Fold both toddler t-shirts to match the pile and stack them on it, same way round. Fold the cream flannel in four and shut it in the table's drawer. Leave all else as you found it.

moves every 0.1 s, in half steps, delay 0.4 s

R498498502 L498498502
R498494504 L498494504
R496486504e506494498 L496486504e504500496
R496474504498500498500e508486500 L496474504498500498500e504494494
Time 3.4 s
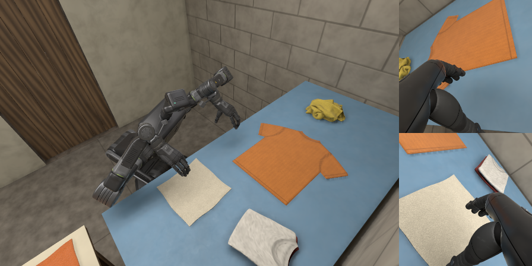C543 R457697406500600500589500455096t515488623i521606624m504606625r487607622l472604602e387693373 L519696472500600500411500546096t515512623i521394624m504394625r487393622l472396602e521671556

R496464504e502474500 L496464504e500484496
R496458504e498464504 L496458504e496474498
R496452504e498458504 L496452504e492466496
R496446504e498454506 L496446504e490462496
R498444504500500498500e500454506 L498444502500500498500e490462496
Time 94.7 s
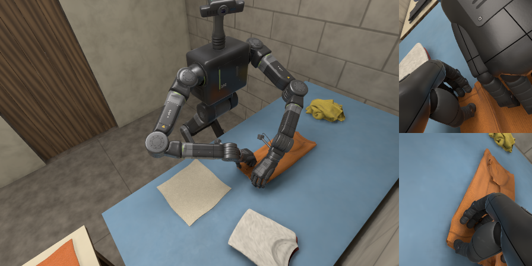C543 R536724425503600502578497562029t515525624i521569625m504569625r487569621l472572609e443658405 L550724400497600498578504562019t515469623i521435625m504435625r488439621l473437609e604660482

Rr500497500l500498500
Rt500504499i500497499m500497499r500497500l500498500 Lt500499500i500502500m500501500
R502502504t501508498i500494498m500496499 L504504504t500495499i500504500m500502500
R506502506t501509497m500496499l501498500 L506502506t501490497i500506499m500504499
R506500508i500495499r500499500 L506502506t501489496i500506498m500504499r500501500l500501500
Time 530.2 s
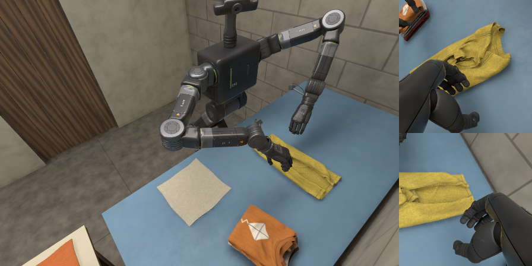C543 R565693401505600508598497481031t515524624i521569625m504570625r488571622l472573609e460637398 L609702464512598513565482574047t515484624i521422625m504422625r487422621l472420609e648598525

R466498515502522500500
R470498513502518500500
R476498511502514500500
R486498506500508500500
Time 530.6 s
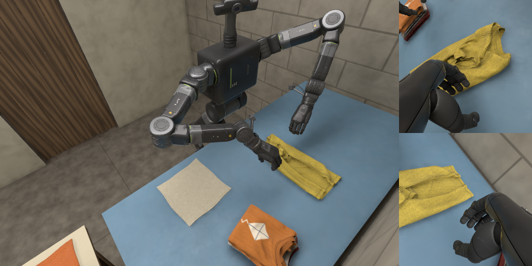C543 R557693404509599510592496462031t515524624i521569625m504570625r488571622l472573609e451637401 L609702464512598513565482574047t515484624i521422625m504422625r487422621l472420609e648598524

R494498504500504500500
hold
hold
hold
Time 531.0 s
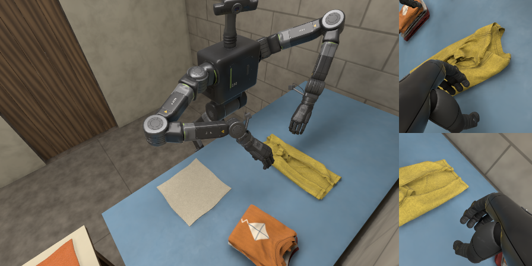C543 R551693406510599510587496451031t515524624i521569625m504570625r488571622l472573609e447637404 L609702464512598513565482574047t515484624i521422625m504422625r487422621l472420609e648598524

hold
R502500502
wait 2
R500500502
L500498502
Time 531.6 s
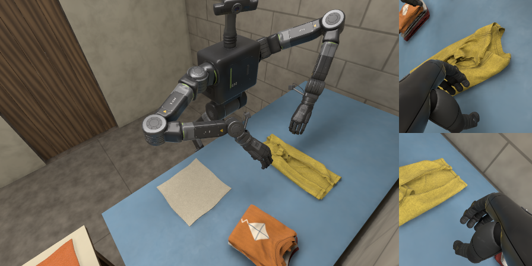C543 R551693406511599510587496450031t515524624i521569625m504570625r488571622l472573609e447637404 L609702464512598513565482574047t515484624i521422625m504422625r487422621l472420609e648598524

hold
hold
L496498500498500502500
L486496494496502506500
L470492487492502514500e508516504
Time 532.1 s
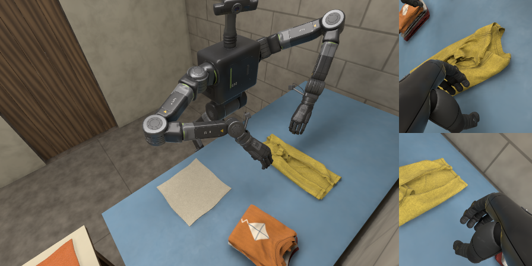C543 R551693406511599510587496450031t515524624i521569625m504570625r488571622l472573609e447637404 L609702464512598513565482574047t515484624i521422625m504422625r487422621l472420609e648598525

L455486479487500520500e510524506
L443478470481500527500e512532508
L435472464477498533500e516540511
L433460456471494537500e516548513
L436448448467490539500e519556519
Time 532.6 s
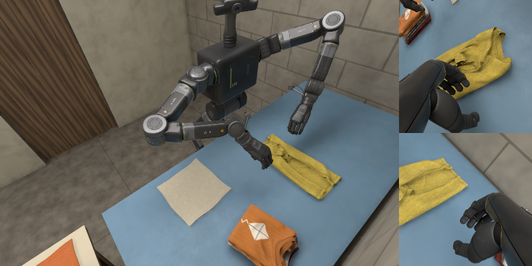C543 R551693406511599510587496450031t515524624i521569625m504570625r488571622l472573609e447637404 L605701462506599509567489573047t515484624i521422625m504422625r487422621l472420609e649600525

L446440444465484539500e519564523
L464432439463476537500e519568527
Re500496500 L486428438463468535500e515570534
L510428442465462531500e513570540
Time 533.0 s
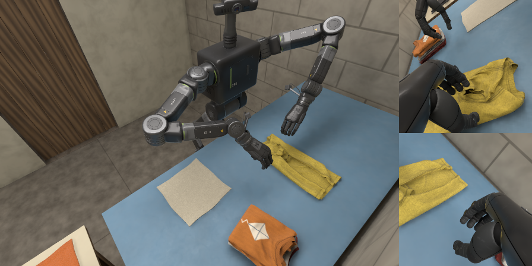C543 R551693406511599510587496450031t515524624i521569625m504570625r488571622l472573609e447637403 L591695454484598493565516575047t515484624i521422625m504422625r487422621l472420609e652609527

L536438449471454527500e509574544
L561450458479448521500e505572548
L579468472489446516500e502570552
L594486489498446510500e498564556
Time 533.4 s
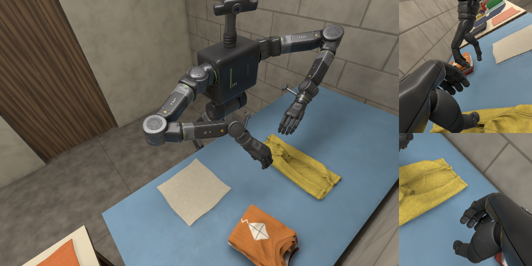C543 R551693406511599510587496450031t515524624i521569625m504570625r488571622l472573609e447637404 L584681440464587466544548576047t515484624i521422625m504422625r487422621l472420609e655621533

L598504507508448506500e496558560
L599522525518452503500e492550558
L589534539526458501500e490540554
L580544554532464501500e488532554
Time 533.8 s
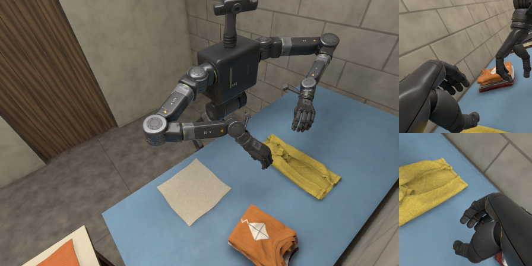C543 R551693406511599510587496450031t515524624i521569625m504570625r488571622l472573609e447637404 L597672431470577444509561579047t515484624i521422625m504422625r487422621l472420609e656634543

L566548566538472499500e488526552
L552548572540482501500e488520550
L536546575538490501500e487514546
L524538571536494501500e489508540
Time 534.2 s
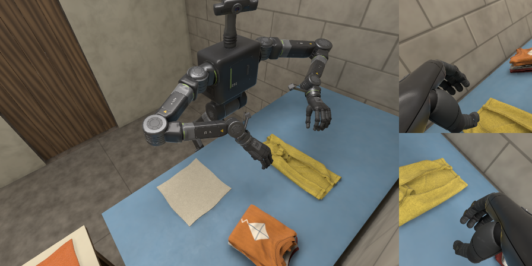C543 R551693406511599510587496451031t515524624i521569625m504570625r488571622l472573609e447637404 L616677437486584447482550585047t515484624i521422625m504422625r487422621l472420609e654642554

L516532568534498503500e489506534
L508524560528502503500e491502532
L504520552524504503500e493500526
L501514540518504501500e495500518
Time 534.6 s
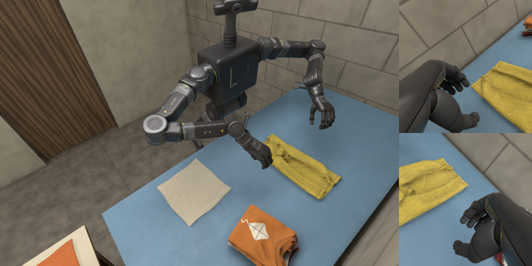C543 R551693406510599510587496451031t515524624i521569625m504570625r488571622l472573609e447637403 L626687451490595469471527592047t515484624i521422625m504422625r487422621l472420609e651645564

L501508526512502502500e496500512
L500504514e496502506
R500498500 L498500506504500502500
L498498502502500500500
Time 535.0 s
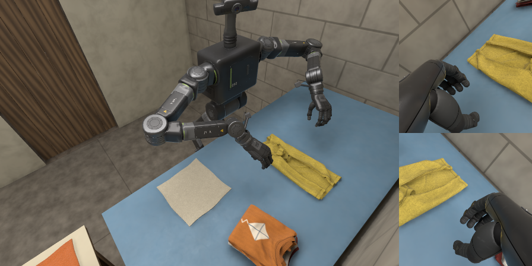C543 R551693406511599510587496450031t515524624i521569625m504570625r488571622l472573609e447637403 L628692464489599488472509596047t515484624i521422625m504422625r487422621l472420609e650646569

hold
hold
hold
hold
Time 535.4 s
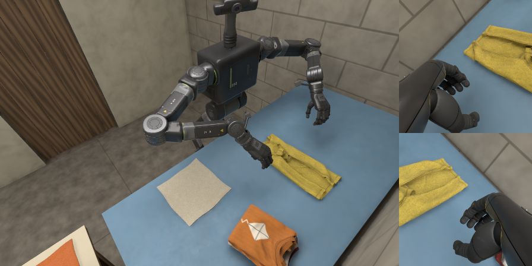C543 R551693406511599510587496451031t515524624i521569625m504570625r488571622l472573609e447637403 L628693467488599492472504596047t515484624i521422625m504422625r487422621l472420609e649646570

L502500500
hold
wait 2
B498500500
B488501500
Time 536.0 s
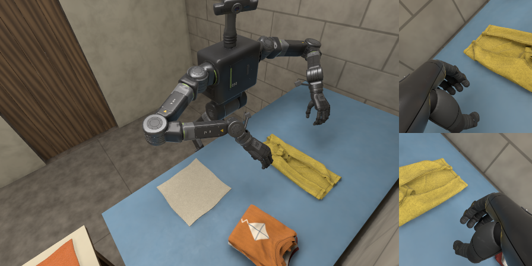C543 R551693406511599510587496451031t515524624i521569625m504570625r488571622l472573609e447637403 L628693467488599492472504596047t515484624i521422625m504422625r487422621l472420609e649646570

B474502500
B461503500
B452504500
L496496506 B448504499
B451504499
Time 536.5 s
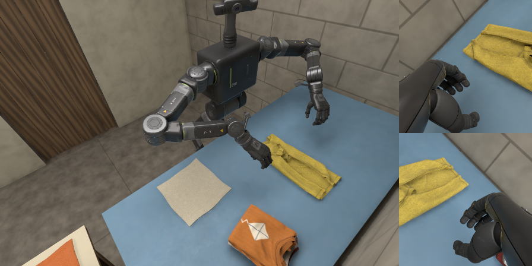C543 R548694411510599510587496451031t515524624i521569625m504570625r488571622l472573609e444637408 L625694471488599493472504596047t515484624i521422625m504422625r487422621l472420609e647646574

B458503500
B471502500
B486501500
hold
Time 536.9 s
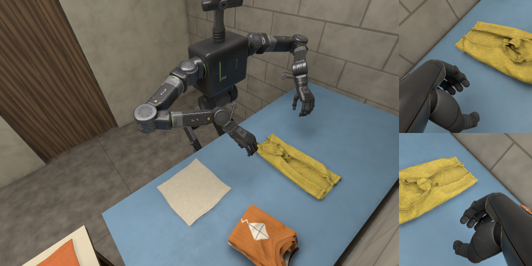C543 R536693429511599509587495450031t515524624i521569625m504570625r488571622l472573609e432637426 L613693489488599492472505596047t515484624i521422625m504422625r487422621l472420609e635646591

hold
hold
hold
hold
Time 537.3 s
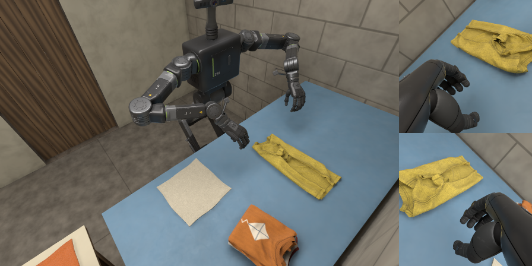C543 R532693435511599509587495450031t515524624i521569625m504570625r488571622l472573609e428637432 L609693495488599492472505596047t515484624i521422625m504422625r487422621l472420609e631646598

hold
hold
hold
R506502504t500498500i500503500m500502500r500502500l500501500 L494502494t500499500i500501500m500501500r500501500l500501500
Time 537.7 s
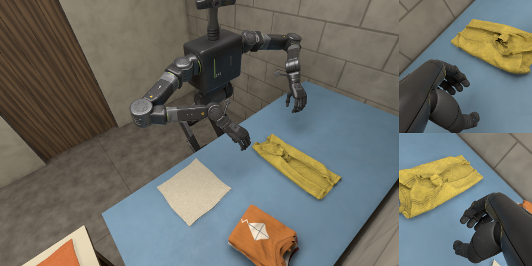C543 R532693434511599510587496450031t515524624i521569625m504570625r488571622l472573609e428637432 L609693494488599492472504596047t515484624i521422625m504422625r487422621l472420609e631646598

R510504512500502500500t500493500i500507500m500507500r500506500l500506500 L486504488500498500500t500496500i500502500
R515508520500504500500 L480508485500496500500t500499500i500501500
R519510521500504500500 L475510481500496500500t500496500i500502500
R523512523500504500500 L471512479500496500500t500501500i500500501
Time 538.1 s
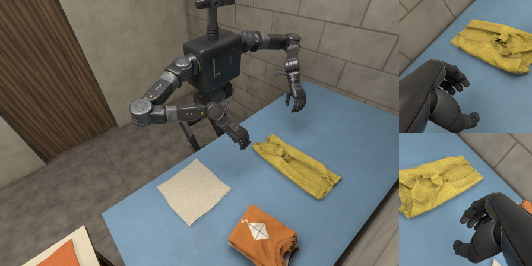C543 R533693435511599510587496450034t515523624i521571625m504571625r488572622l472574609e428637432 L609693494488599492472504596046t515484624i521422625m504423625r487422621l472420609e631646598

R525512525500506500500 L469514475500496500500i500499500
R525516527500506500500 L469516475500494500500i500499500
R527518529500506500500 L467518473500494500500
R529520529500506500500 L465520473500494500500
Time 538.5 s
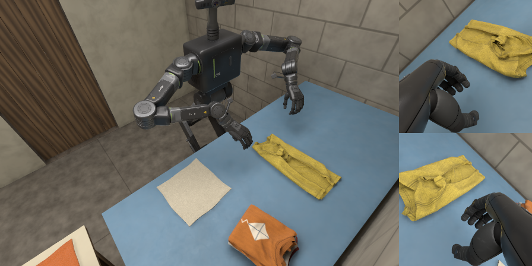C543 R536695439511599509585496448045t515517624i521576625m504577625r488577622l472579609e433640430 L604695491488599492470504595042t515481624i521424626m504423625r487423621l472421609e631651592

R529520527500506500500 L463520471500494500500
R529522525500506500500 L463522471500494500500
R529524525500506500500 L465522471500494500500
R527524525500506500500e544524497 L467524473500492500500
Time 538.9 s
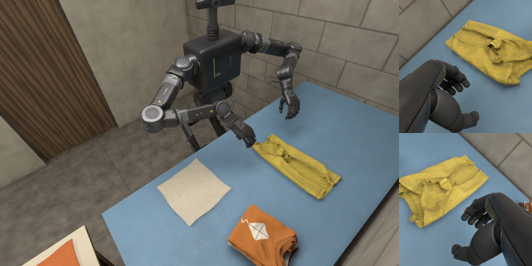C543 R542699444511599509583496444045t515517624i521576625m504577625r488577622l472579609e441645428 L598699485488599491466504594045t515483624i521423626m504423625r487423621l472421609e630657584

R527524525500506500500e544524499 L469524473500492500500
R525522521500506500500e540524501 L471522475500494500500
R525524521500506500500e538528503 L473522477500494500500
R521522517500506500500e532526503 L475522479
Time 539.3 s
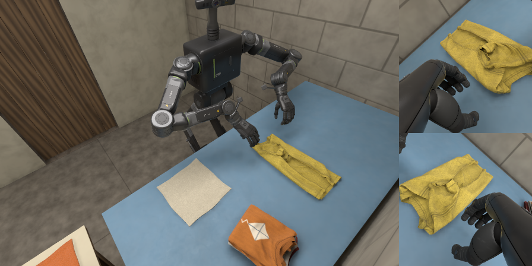C543 R547704449511599509581496441045t515517624i521576625m504577625r488577622l472579609e449651427 L591704480489599491462504592045t515483624i521423626m504423625r487423621l472421609e628665575

R518520515500506498500e528522505 L477520481498496500500
R514516514 L481516483498496500500
R512512512498502500500 L486512486
R506508506 L492508492500498498500
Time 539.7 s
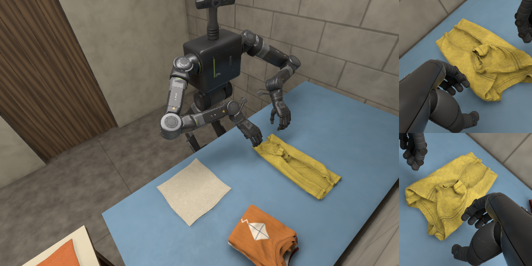C543 R552709453512599509578496438045t515517624i521576625m504577625r488577622l472579609e457656427 L586709475489599491458504591045t515483624i521423626m504423625r487423621l472421609e625671568

hold
hold
hold
R500498502
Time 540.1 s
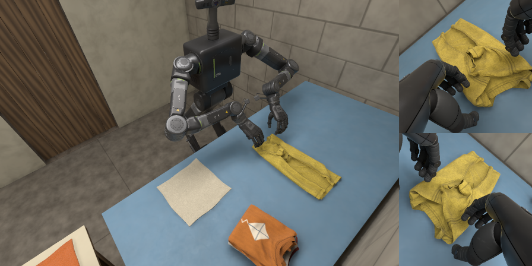C543 R555712454512599508577496436045t515517624i521576625m504577625r488577622l472579609e461658428 L583712472489599490456504590045t515483624i521423626m504423625r487423621l472421609e622674564

hold
L500498504
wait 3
R498506500 L500506500
R498514500 L500514498
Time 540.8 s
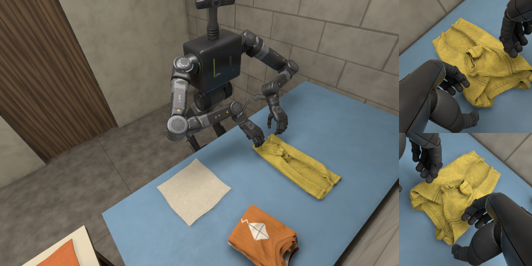C543 R555712455512599508577496436045t515517624i521576625m504577625r488577622l472579609e461658428 L583712472490599490456504590045t515483624i521423626m504423625r487423621l472421609e622674564

R498524498 L498522498
R500528498 L498526498e498504500
R500530498 L498530498
R500528498502502498500 L500530498
R500526498 L498526500
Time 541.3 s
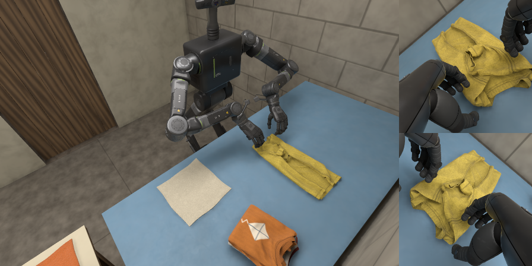C543 R555714454512599508577496436045t515517624i521576625m504577625r488577622l472579609e461660428 L583714472490599490456504590045t515483624i521423626m504423625r487423621l472421609e621675565

R498520500 L500520500
R498510500 L500510500
R498504500
R500500500
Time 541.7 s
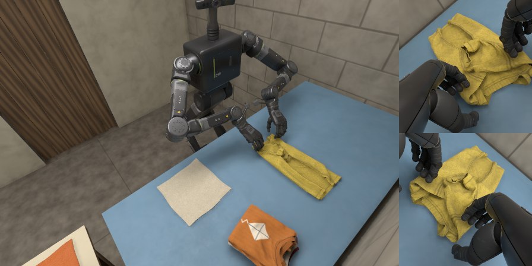C543 R555721454513599509576496436045t515517624i521576625m504577625r488577622l472579609e460663429 L583720471490599490456504590045t515483624i521423626m504423625r487423621l472421609e621676565

hold
hold
hold
R500500502 L498502500
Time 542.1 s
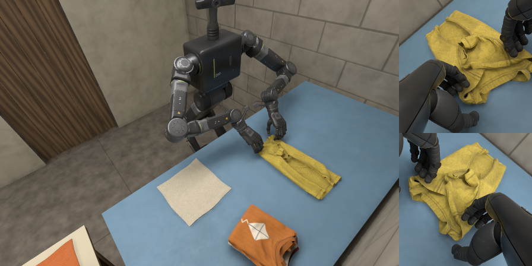C543 R555722454513599508576496436045t515517624i521576625m504577625r488577622l472579609e460664430 L583722471490599490456504590045t515483624i521423626m504423625r487423621l472421609e620677565

R500502502
L498504500
R500502502 L500502500
R500502502 L500504500
R500504502
L498502502
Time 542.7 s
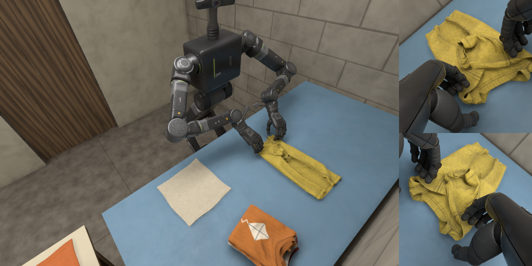C543 R555723454513599508576496435045t515517624i521576625m504577625r488577622l472579609e460664430 L583723471490599490456504590045t515483624i521423626m504423625r487423621l472421609e620677565

R500502500 L498502502
R500502500 L498502500
R500502502 L498502500
R500502502 L498504500
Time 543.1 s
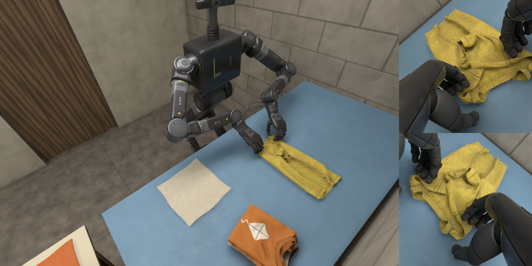C543 R555723454513599508576496435045t515517624i521576625m504577625r488577622l472579609e460664430 L583723471490599490456504590045t515483624i521423626m504423625r487423621l472421609e620678565

R500502502
hold
Lm500500501
hold
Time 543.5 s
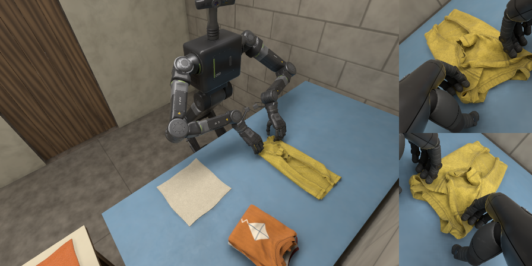C543 R555724454513599508576496436045t515517624i521576625m504577625r488577622l472579609e460665430 L583724471490599490456505590045t515483624i521423626m504423625r487423621l472421609e619678565

hold
Rt500502500i500499500m500499500r500498500l500497500 Lt500499501i500502500m500501501r500501500l500502500
R502500500t500505500i500495500m500496500r500494500l500494500 L500500498t500495500i500505500m500505500r500505500l500505500
R504500496t500505500l500494500 L502500496i500505500l500506500
